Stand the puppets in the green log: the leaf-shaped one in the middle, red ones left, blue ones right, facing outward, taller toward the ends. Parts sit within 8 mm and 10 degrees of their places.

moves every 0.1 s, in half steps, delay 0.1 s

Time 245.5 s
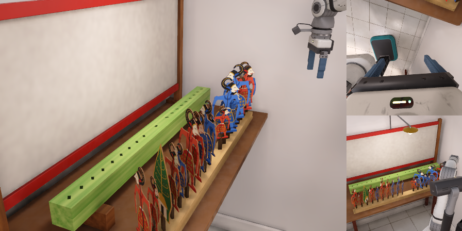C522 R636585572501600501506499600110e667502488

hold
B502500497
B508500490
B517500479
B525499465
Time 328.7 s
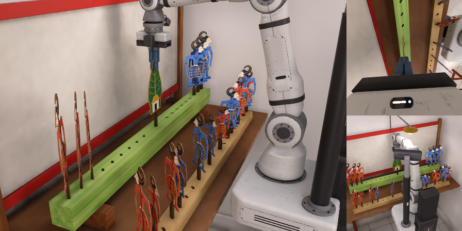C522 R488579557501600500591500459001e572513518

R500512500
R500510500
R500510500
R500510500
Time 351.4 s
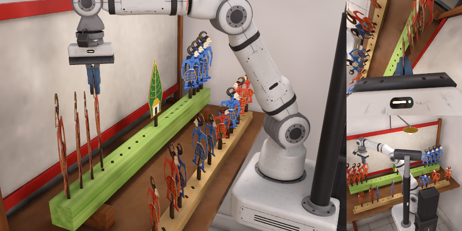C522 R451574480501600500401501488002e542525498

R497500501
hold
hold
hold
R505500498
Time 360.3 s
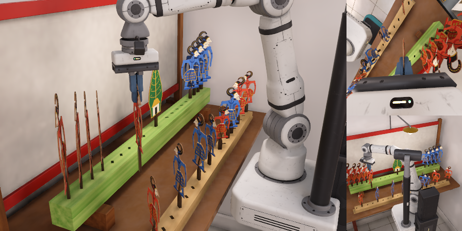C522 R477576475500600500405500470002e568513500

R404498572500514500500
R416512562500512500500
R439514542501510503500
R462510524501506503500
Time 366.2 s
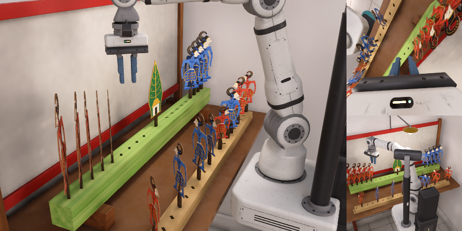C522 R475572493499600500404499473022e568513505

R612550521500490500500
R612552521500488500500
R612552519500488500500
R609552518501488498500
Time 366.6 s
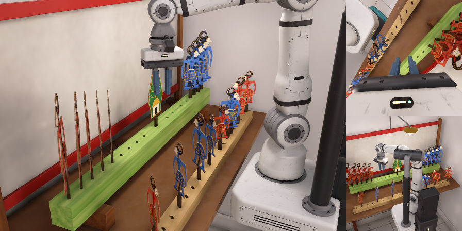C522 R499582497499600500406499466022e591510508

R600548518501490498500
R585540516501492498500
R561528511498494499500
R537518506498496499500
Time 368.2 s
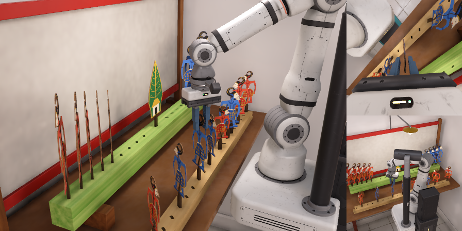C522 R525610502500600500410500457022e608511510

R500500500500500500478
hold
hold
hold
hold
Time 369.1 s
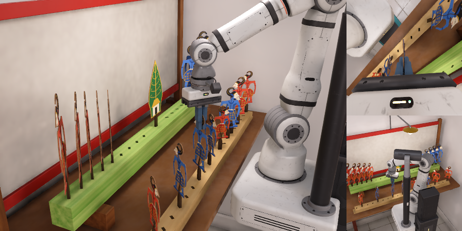C522 R525610502500600500410500457002e609511510

R501444498500498500500
R502422501500500500500
R500418520500506500500
R497430545500516500500
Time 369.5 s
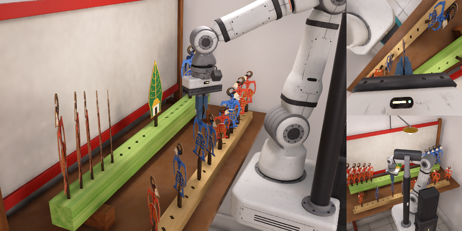C522 R525601502500600500410500456002e614512510

R495448577500526500500
R497460602500534500500
R497470620501540498500
R495476628503544499500
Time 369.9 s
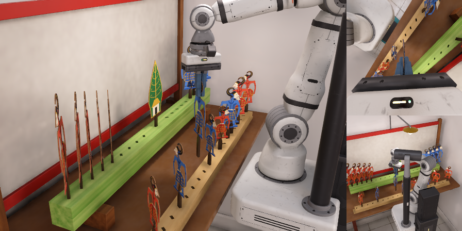C522 R525586517500600499404499473002e616513505

R495480630503544499500
R495482630503544499500
R495482630503544499500
R494484632502544501500
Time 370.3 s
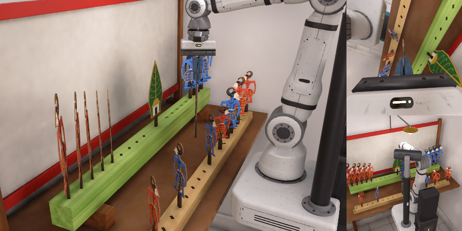C522 R524582544500600499400500504002e606511502

R496484633502544501500
R496484633503544499500
R494484632501544498500
R494484632501544498500
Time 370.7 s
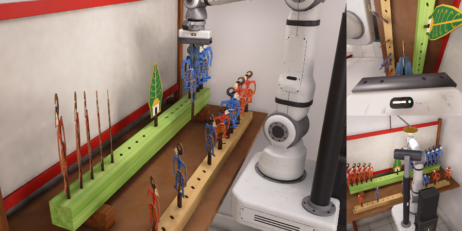C522 R524578571500600499407500536002e592510509

R493486634502544501500
R492490631502544501500
R489496632503544499500
R488502629501544498500
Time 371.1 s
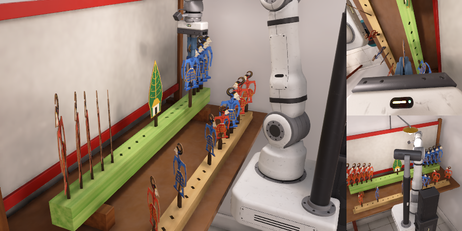C522 R523575595499600499420500560002e580512525

R491510615500538500500
R492516593502532501500
R495514564503522499500
R495510540503514499500
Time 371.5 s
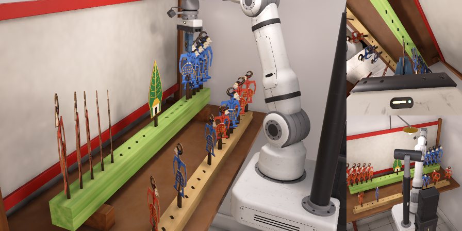C522 R521575620500600499441501581002e571519543

R498506519
hold
hold
hold
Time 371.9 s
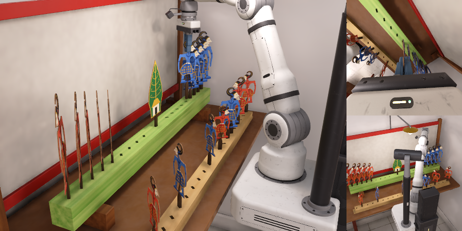C522 R521577628500600501449500586002e569521548

hold
R498500495
R498500490
R500502487
R499502488
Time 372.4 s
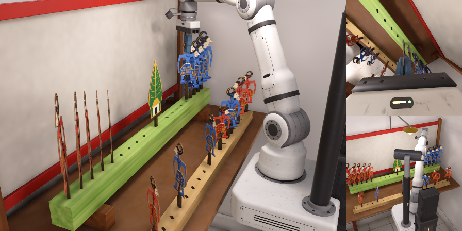C522 R520578627500600501448500586002e569521547

R498502490
R498504495
R499508497
R500510500
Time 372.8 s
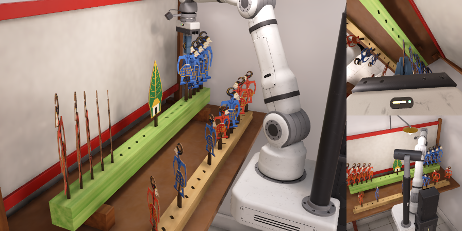C522 R520578625500600501448499586002e569520545

R500512500
R503512499
R503512499
R500510500
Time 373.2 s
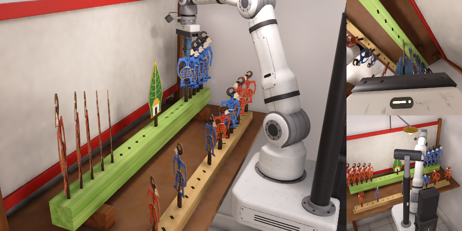C522 R520581625500600501448500586002e570520545

R500510500
R500512500
R500512500
R500512500
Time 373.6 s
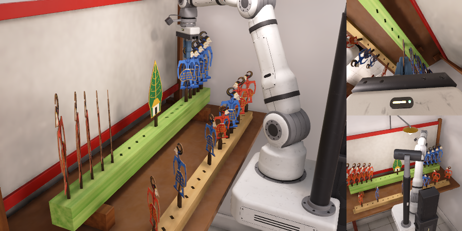C522 R520584625500600501448500586002e570520545

R500512500
R500510500
R500510500
R500510500
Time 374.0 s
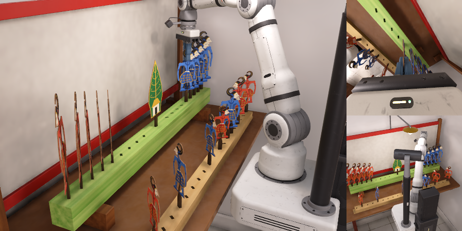C522 R520586625500600501448500586002e569520546

R500510500
hold
hold
hold
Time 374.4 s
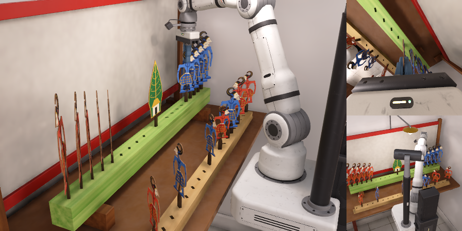C522 R520588625500600501448500586002e569520546

R501500498500500500520
hold
hold
hold
hold
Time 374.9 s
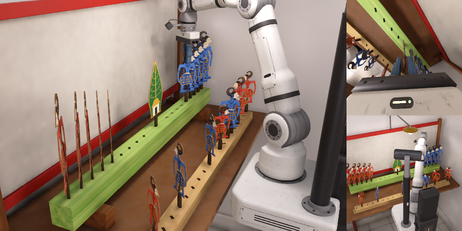C522 R520588624500600501448500586020e569520546

hold
hold
hold
hold
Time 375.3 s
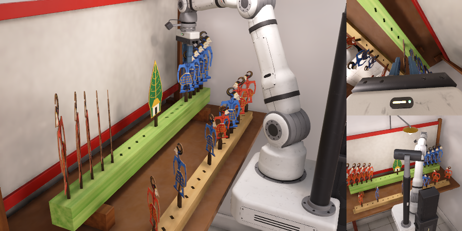C522 R520588624500600501448500586022e569520546

hold
R499486502
R499470502
R498450499
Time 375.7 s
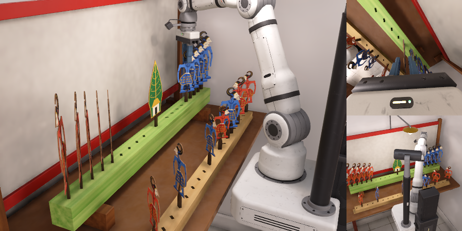C522 R520588624500600501448500586022e569520546

R495434497
R490432493
R491442491498502499500
R511456490498506499500
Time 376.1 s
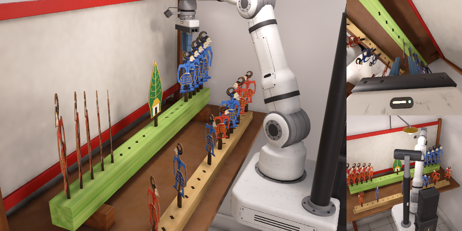C522 R519574624500600501448499586022e569520545

R537472491499508502500
R568496487499510502500
R588522486500510500500
R600544485501512498500
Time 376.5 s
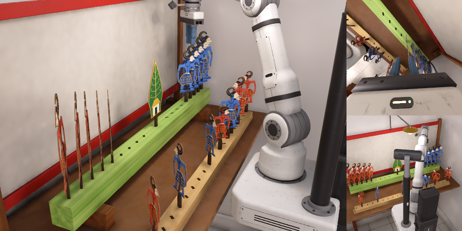C522 R526569622499600500453500588022e573518542

R606554485500512500500
R606560485500514500500
R605562487500514500500
R605562487501512498500
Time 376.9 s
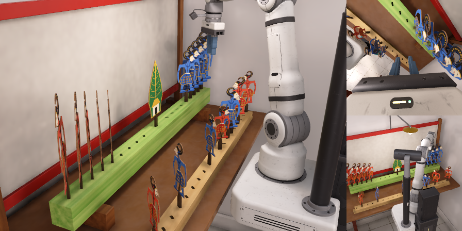C522 R545578619499600500460500592022e583514533

R603562486501512498500
R594556487499512497500
R580548489498510499500
R556534493500506500500
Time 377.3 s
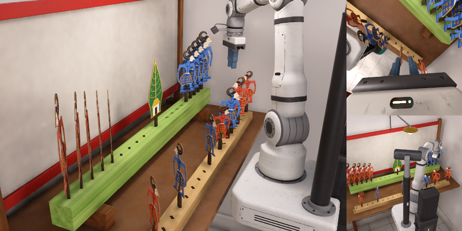C522 R569592616500600500470500595022e589512527

R535522496
R516510499501502498500
R504502500
hold
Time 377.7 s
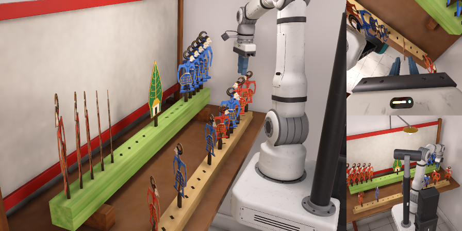C522 R578598615499600500473500596022e591512526

hold
R500528500
R500558500500498500500
R501572498
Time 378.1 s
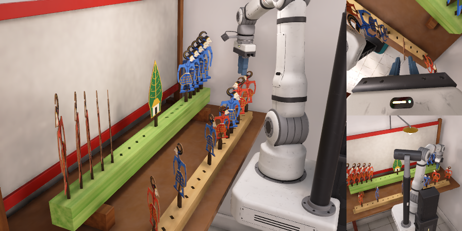C522 R578600614500600500473500596022e590512527

R500564500
R500540500
hold
hold
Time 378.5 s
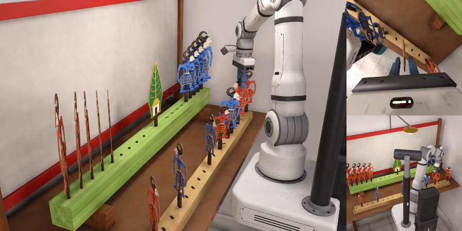C522 R578612614500600500472500596022e590513532

hold
R500500500500500500478
hold
hold
hold
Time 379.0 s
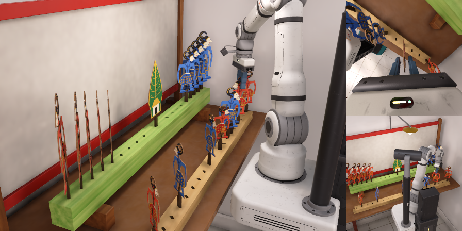C522 R578613614500600500472500596021e590513532

hold
hold
R500496500
R500484500
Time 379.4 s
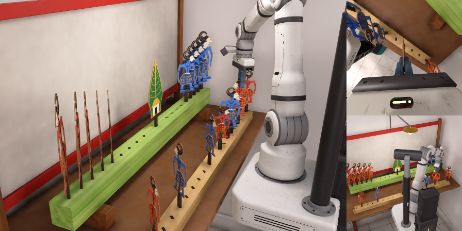C522 R578613614500600500472500596002e590513531

R500466500
R500440500
R499418497
R482418481500494500500
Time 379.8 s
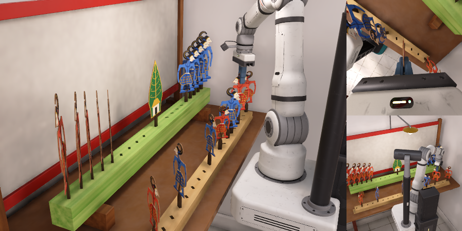C522 R578606615500600500472500596002e590512529

R460432462500486500500
R437450437500476500500
R418462420500470500500
R408474409499466502500
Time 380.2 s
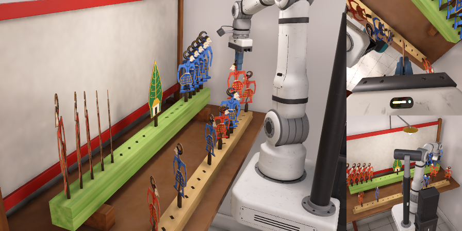C522 R572592609500600500466500594002e591511519

R404480407497464501500
R404484407497464501500
R405484405499466502500
R406484403499464502500
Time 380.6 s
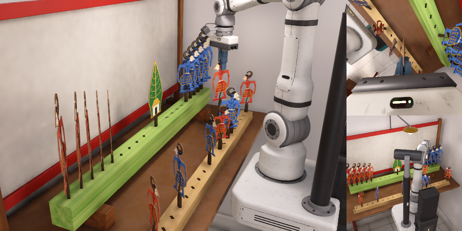C522 R550586588501600500441500581002e594510507

R405484405499464502500
R404486407497464501500
R403486404497464501500
R403486404497464501500
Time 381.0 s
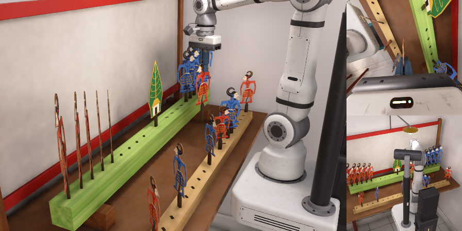C522 R530583568501600501422500563002e597510505

R403486404499464502500
R403486406499466502500
R403486406497466501500
R403488406497464501500
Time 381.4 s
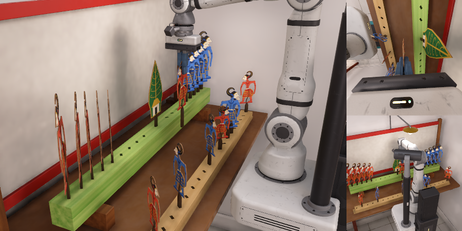C522 R510579548500600501409500541002e594510508

R400490407497464501500
R400492407499464502500
R397496408499464502500
R396500410497464501500
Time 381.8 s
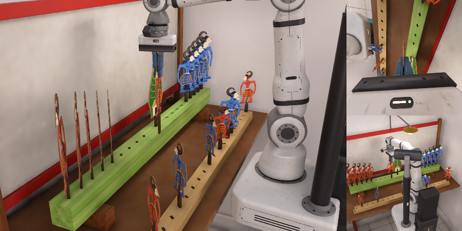C522 R492577531501600500402500519002e580511511

R397506412497466501500
R407512419499470502500
R422518431500474500500
R443516451500480500500
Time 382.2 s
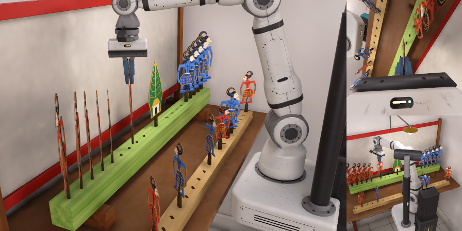C522 R471577513500600500400500494002e562515509

R463512471499488502500
R484506488
hold
R500500500
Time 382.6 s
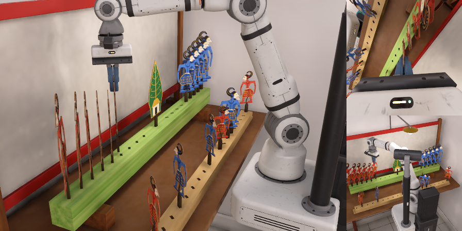C522 R460580503500600500402500482002e553518506

hold
hold
R505500498
R509502495
R511502494
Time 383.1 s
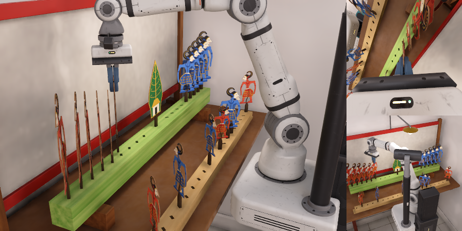C522 R460580503500600500402500482002e554518506

R509502495
R506504496
R504506497
R503508499
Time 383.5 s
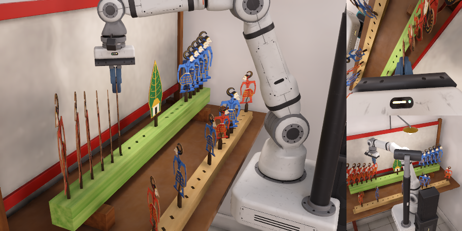C522 R462581502500600500402500482002e556517506

R503510499
R500510500
R500510500
R500512500
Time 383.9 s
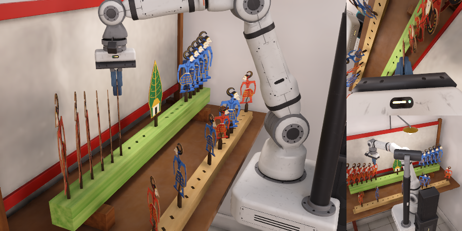C522 R463583502500600500402500482002e556517506

R500512500
R500512500
R500512500
R500512500
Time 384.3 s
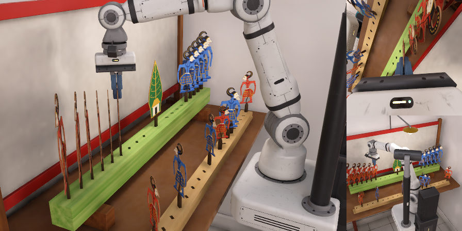C522 R463585502500600500402500482002e555517506

R500510500
R500510500
R500510500
R500512500
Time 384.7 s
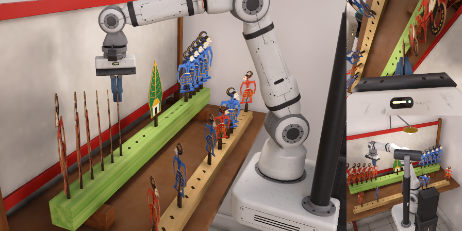C522 R463588502500600500402500482002e555518506

R500512500
R502508501
R502504501
hold
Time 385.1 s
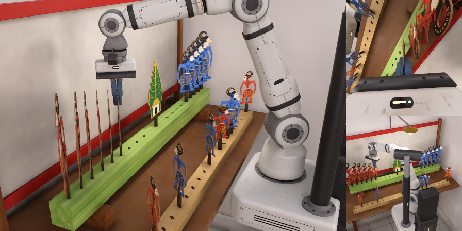C522 R463590502500600500402500482002e555518506

hold
R500502500501500498520
hold
hold
hold
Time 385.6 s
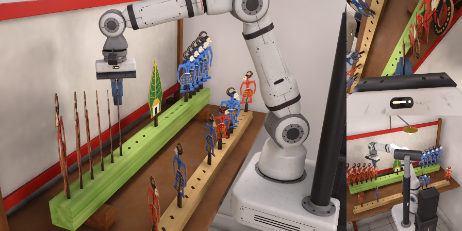C522 R463590502500600500402500482002e555518506

hold
hold
hold
hold
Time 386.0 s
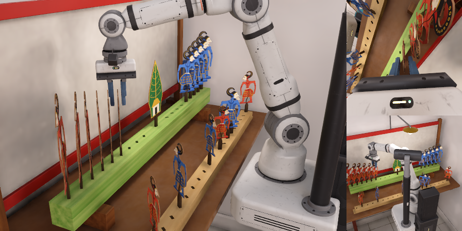C522 R463591502500600500402500482022e555518506

hold
hold
hold
R500484500
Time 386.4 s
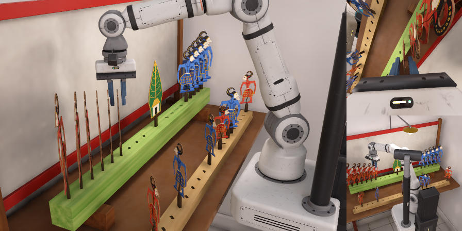C522 R463591502500600500402500482022e555518506

R500466500
R500446500
R497436501
R498442508500506500500
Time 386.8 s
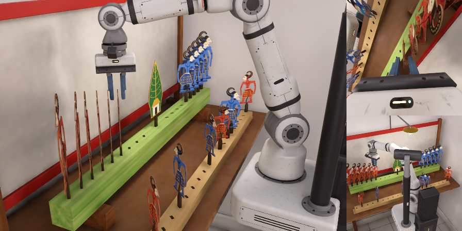C522 R463584502500600500402500482022e555517506

R503456517500512500500
R517472530500518500500
R538484542500524500500
R564498556500532500500
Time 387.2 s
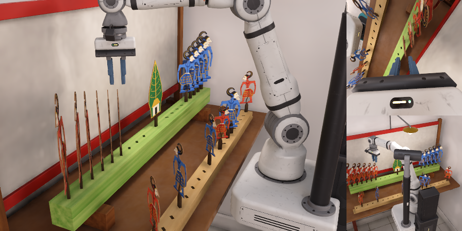C522 R464574505500600500401500490022e557517507

R583510568500536500500
R594520573500540500500
R598524574500542500500
R600526575500542500500
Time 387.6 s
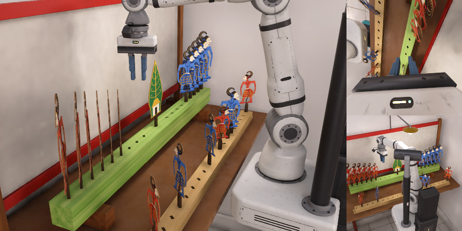C522 R480576519500600500401500515022e573512510

R600526575501540498500
R600526575501540498500
R600526575501540498500
R600526575501540498500
